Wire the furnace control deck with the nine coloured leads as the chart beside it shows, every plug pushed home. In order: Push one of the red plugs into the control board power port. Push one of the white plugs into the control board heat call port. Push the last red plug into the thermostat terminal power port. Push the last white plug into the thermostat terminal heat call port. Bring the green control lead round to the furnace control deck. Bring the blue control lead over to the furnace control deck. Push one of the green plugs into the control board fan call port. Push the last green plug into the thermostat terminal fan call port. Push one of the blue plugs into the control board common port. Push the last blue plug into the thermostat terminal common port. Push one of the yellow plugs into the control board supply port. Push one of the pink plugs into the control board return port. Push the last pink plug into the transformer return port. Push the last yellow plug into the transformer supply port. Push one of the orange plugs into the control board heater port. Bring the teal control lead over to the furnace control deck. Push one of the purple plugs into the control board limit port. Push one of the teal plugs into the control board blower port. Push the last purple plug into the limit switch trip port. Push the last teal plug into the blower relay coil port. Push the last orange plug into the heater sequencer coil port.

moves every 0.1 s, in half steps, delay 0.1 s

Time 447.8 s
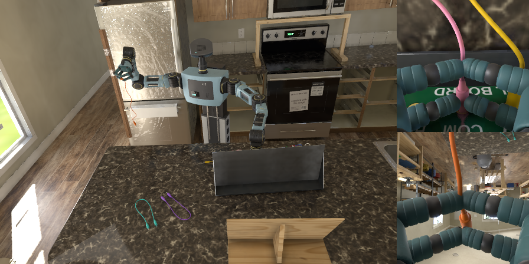C532 R365660677485558420598500482000t519496608i519505608m481504605r481494605e370695756 L560765568500600498600500497000t519505609i519494607m481491606r481509606e577701643

L502502492
L502502498
L502502502
L500502504
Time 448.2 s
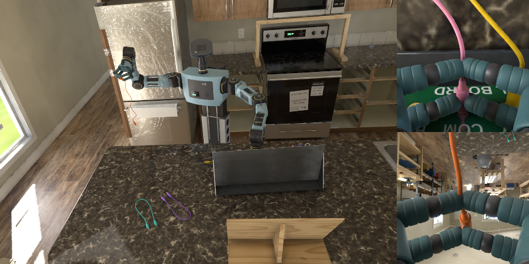C532 R365660677485558420598500482000t519496608i519505608m481504605r481494605e370695756 L560765568500600497600500497000t519505609i519494607m481491606r481509607e577701643

L500502506
hold
L500502504
hold
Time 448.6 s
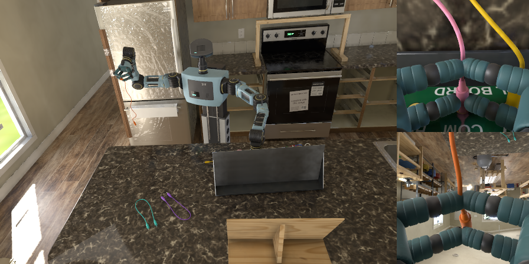C532 R365660676485558420598500482000t519496608i519505608m481504605r481494605e370695756 L560765568500600497600500497000t519505609i519494607m481491606r481509607e579700644

hold
hold
Le496522500
Le496536502
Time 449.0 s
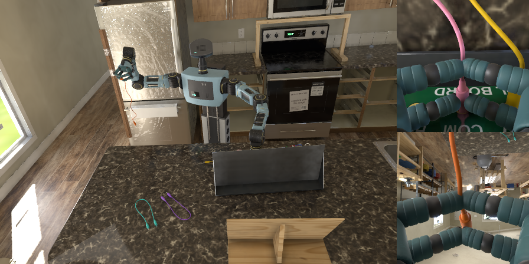C532 R365660676485558420598500482000t519496608i519505608m481504605r481494605e370695756 L560765568500600497600500497000t519505609i519494607m481491606r481509607e579700644

Le494546502
Le492546502
Le488548502
Le486546502
